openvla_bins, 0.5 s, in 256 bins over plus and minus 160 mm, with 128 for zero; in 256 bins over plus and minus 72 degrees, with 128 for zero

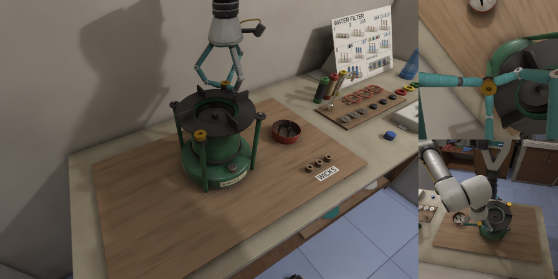R 47 -137 610, 5 72 69, -56 59 -58, 21, tips 0 -16 166, 16 7 166, -13 10 166. Camera 1322, -5 -72 -69

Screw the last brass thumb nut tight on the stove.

128 128 128 129 145 144 8 128 128 128 127 130 127 127 126 128
